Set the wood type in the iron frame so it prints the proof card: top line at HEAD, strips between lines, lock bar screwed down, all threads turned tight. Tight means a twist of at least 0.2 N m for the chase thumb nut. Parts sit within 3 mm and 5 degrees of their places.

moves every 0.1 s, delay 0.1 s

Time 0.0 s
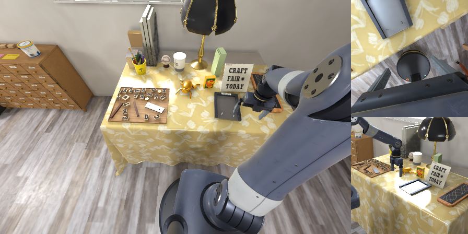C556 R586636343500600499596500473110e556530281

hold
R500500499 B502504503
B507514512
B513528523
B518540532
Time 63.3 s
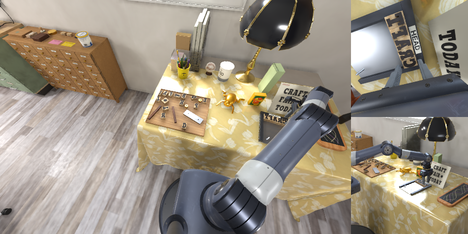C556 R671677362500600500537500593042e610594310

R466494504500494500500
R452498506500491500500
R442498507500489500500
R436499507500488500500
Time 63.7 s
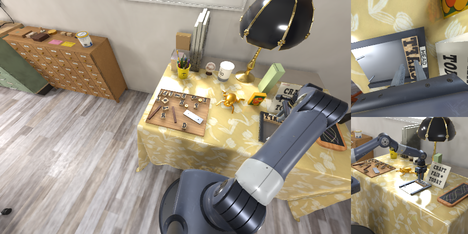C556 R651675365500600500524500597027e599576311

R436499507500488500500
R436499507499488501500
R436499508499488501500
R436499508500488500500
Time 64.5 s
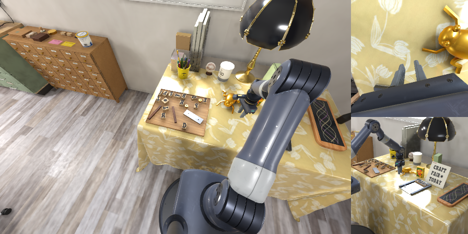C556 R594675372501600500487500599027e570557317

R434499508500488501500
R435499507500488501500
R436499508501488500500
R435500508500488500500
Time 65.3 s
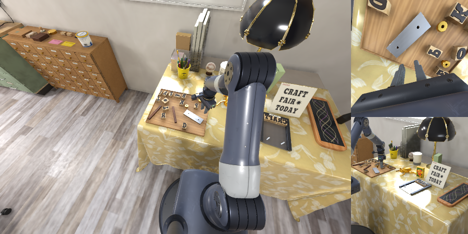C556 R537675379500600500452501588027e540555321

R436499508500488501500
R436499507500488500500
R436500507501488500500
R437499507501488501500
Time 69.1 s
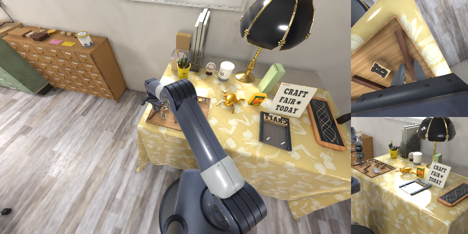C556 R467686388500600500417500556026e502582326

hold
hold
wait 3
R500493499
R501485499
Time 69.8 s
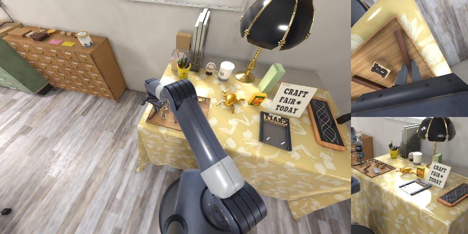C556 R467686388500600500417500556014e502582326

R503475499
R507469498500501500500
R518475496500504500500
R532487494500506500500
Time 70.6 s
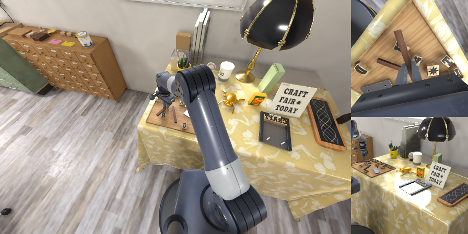C556 R491674384500600500428500569014e518562321

R565499488500513500500
R566499488499513500500
R566499488500513499500
R566499489500513499500
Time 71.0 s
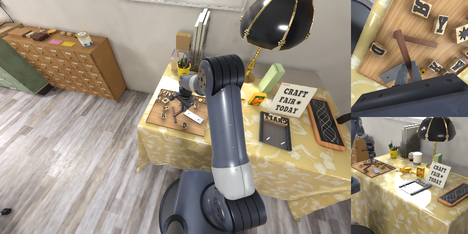C556 R519674379499600500443500582014e533555320

R565499488500513499500
R567499488500514500500
R565499488500513500500
R566499488500513499500
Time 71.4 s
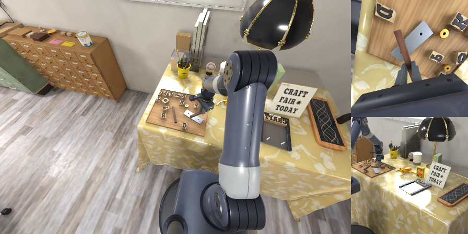C556 R548674374499600500461499592014e548552317

R566499488500513499500
R566499488500513499500
R566499488500514500500
R566499488500514500500
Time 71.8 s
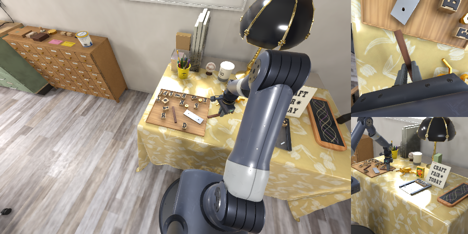C556 R573674370500600500478500597014e559552315

R565500488500513499500
R566500487500513499500
R566499487500513499500
R566499488500513500500
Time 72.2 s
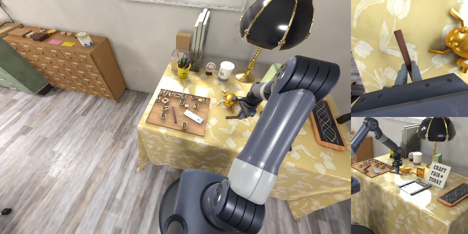C556 R602674365500600500498500600014e575555312

R566499488499513500500
R565500487500513499500
R561500488500513499500
R559499489500512499500
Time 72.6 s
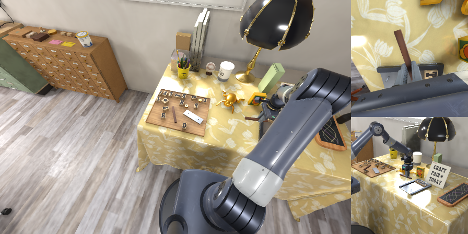C556 R630674360500600500518500598014e589562309

R553499490500511499500
R544499491500509500500
R530499494500506500500
R520500496500504499500
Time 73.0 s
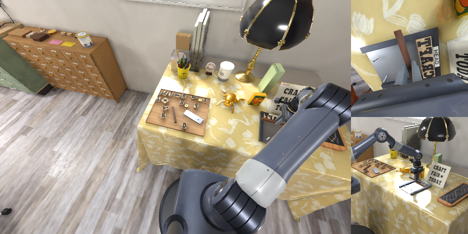C556 R653674356499600500534501594014e601571307

R511504498
R504508498500501500500
R501508499
R500505500
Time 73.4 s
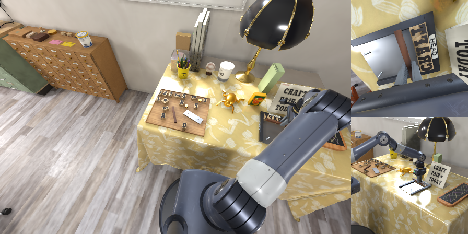C556 R660676355500600499538501592014e605576306

R499502500
R499500499
hold
hold
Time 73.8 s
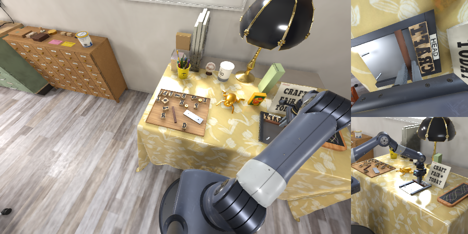C556 R660678355500600499538501592014e605577307

hold
hold
R499499500
R498499500
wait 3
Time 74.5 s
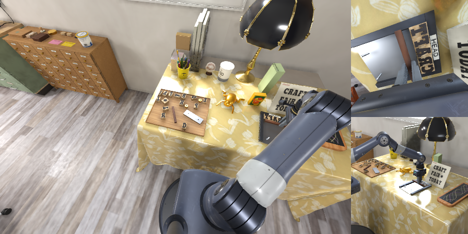C556 R659678355500600499538501592014e605577307

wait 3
R500503498502500504500
R500506498503500507500
R500508498503500506500
R499508499502500503500
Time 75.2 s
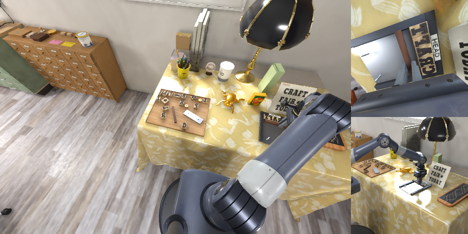C556 R659680355493600503538500593014e607580306

R501506498
R503503498
R502503498
R501506498499500498500
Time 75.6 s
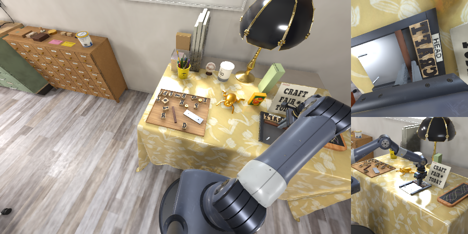C556 R660682354491600503538500592014e609582306

R501508499499500497500
R500507499499500497500
R500505499499500498500
R500506499
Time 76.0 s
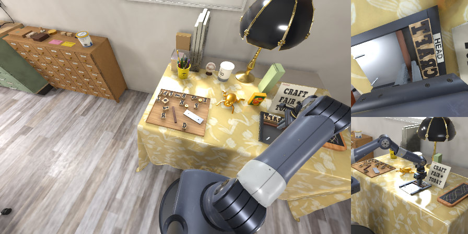C556 R660683355495600502538500592014e608582307

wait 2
R500502499500500500500
R499499499
R499498499500500501500
R498498500
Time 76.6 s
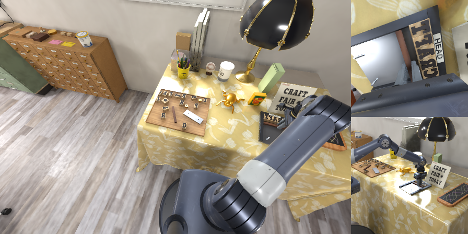C556 R660683354495600502538500592014e607581306

R498500500501500501500
R499501500501500502500
R500502499501500504500
R500503499502500504500
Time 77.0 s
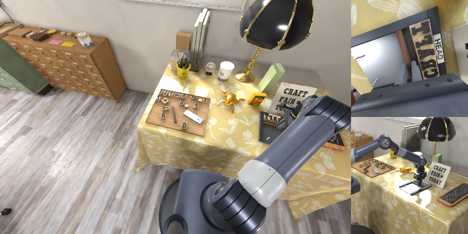C556 R659684355492600503538500592014e608582306

R500503499502500504500
R500503498502500503500
R500502499501500502500
hold
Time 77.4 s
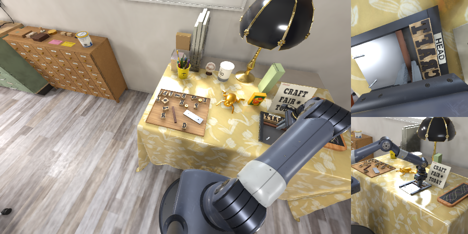C556 R659685354487599505538500592014e610585306

hold
hold
R499499499500500499510
R499499499500500499506
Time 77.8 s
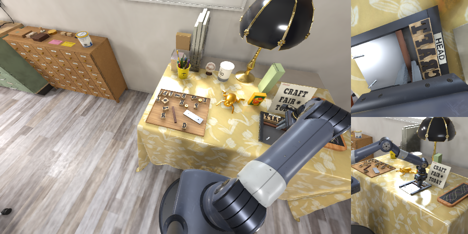C556 R660686354486599505538501592014e610586306

R500499499500500500500
R500498500
hold
hold
R499496499
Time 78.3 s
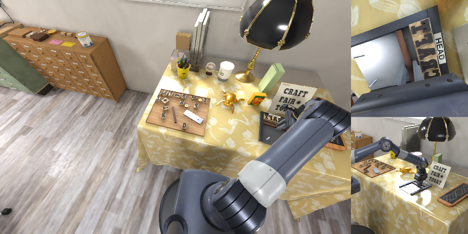C556 R660685354486599505538501592020e610586306

R499491499
R498483500
R496475501
R487476505500499499534
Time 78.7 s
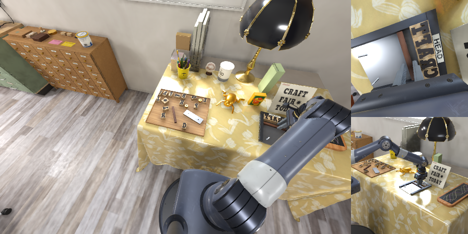C556 R659680355486599505538500592020e609581305

R474485510
R460494516500499499500
R449497521500499499500
R442498524499498499500
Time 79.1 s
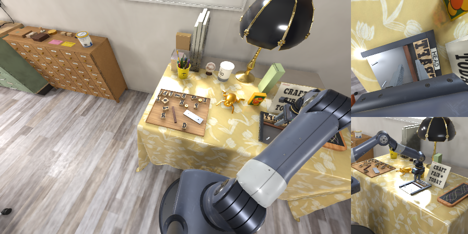C556 R646675360488599505537500593043e599571308

R440499525499498499500
R440500525500499499500
R441499524500499499500
R441499524500498498500
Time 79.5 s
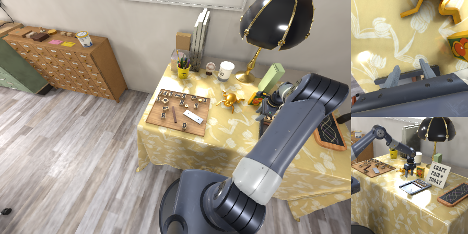C556 R620675371490599504535500594054e585565315

R441499525500498498500
R440499525500498499500
R441499524500498499500
R441499524500498499500
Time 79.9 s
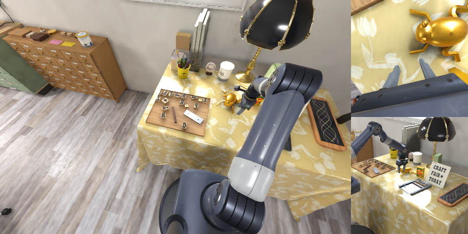C556 R594675382493600503532500595054e570563321

R441499524500498499500
R440499524499499499500
R442499524499499499500
R440500525500498499500
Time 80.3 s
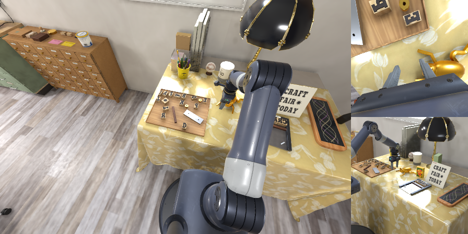C556 R571675392495600502530500595054e560564326

R440499524500498499500
R441499523500498499500
R442499524500498499500
R442499524500498499500
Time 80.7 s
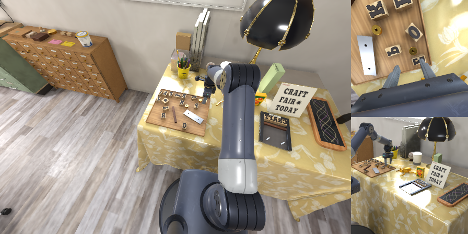C556 R541675405497600501527500596054e541573333

R444499523500499499500
R451499520500499499500
R457500517
R469499512500499500500
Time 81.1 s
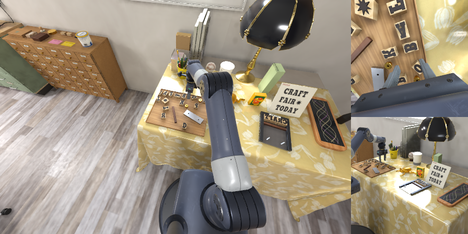C556 R520675414500600500525500597054e531583336

R477499509500499500500
R487500505
R494503502
R498504500
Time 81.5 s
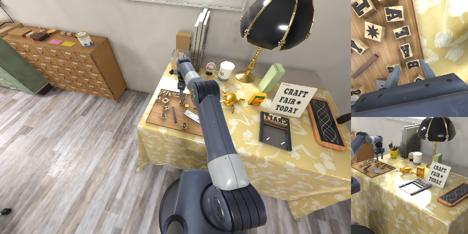C556 R509675418500600500524500597054e526593338

R500503500
R500501499
hold
hold
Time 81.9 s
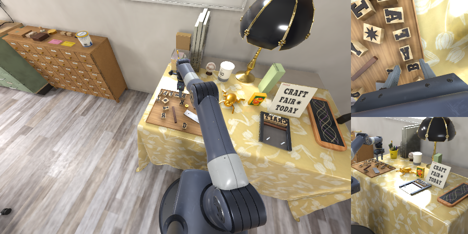C556 R509677418500600500524500597054e525595339

R501499499
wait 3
R502499498
hold
hold
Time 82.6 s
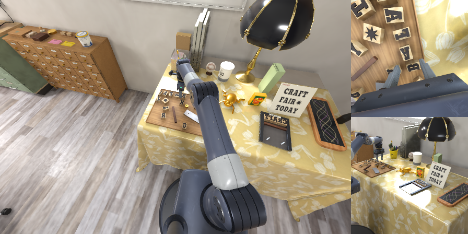C556 R509677418500600500524500597054e525594339

hold
hold
B500502500
B500505500
B500507500
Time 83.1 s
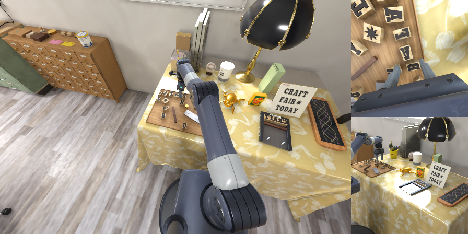C556 R509677418500600500524500597054e525594339

B500508500
B500509500
B500509500
B500509500
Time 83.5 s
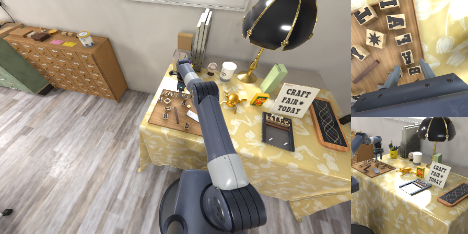C556 R509677418500600500524500597054e526594339

B500508500
B500507500
B500506500
B500504500
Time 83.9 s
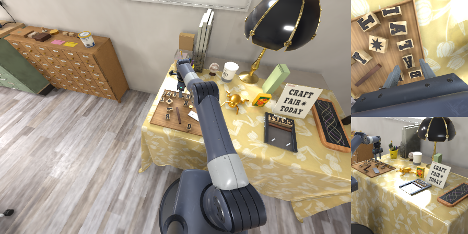C556 R509677418500600500524500597054e526594339

hold
hold
hold
hold
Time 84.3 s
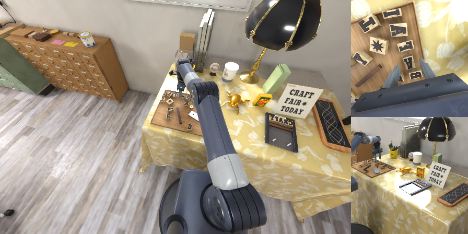C556 R509677418500600500524500597054e526594339

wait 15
R498499500
R496499501
R491500502501500500500
R487500503
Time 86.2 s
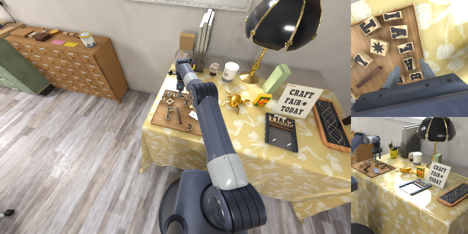C556 R508677419500600500524500597054e525595339

R485500504502500501500
R487500504
R490499503501499500500
R494500502
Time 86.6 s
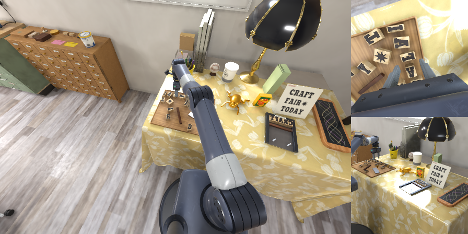C556 R501677421500600502523498597054e521602339

R498500500
R500499499
hold
hold
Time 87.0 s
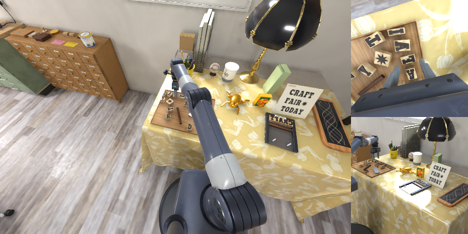C556 R500677421500600502523498597054e521603339

R500502499500502500500
R500506499500504500500
R500511498
R501512499501502500500
R501509499
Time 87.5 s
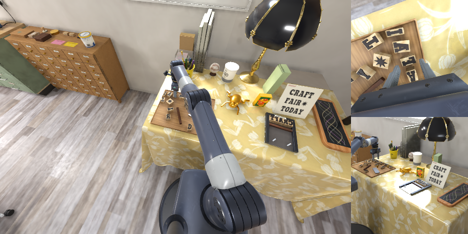C556 R500681421500600502527498596054e521606340

R501505499
hold
hold
R500499499500500501481
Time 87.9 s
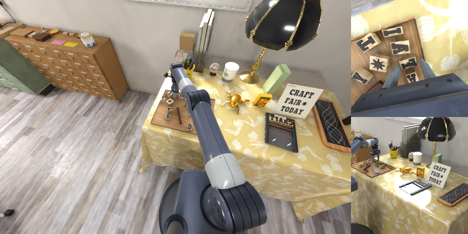C556 R500683421500600503528497596054e521606340

hold
hold
R501499498
hold
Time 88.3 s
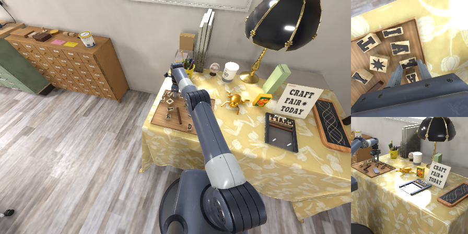C556 R500684421499600503528498596041e521606340

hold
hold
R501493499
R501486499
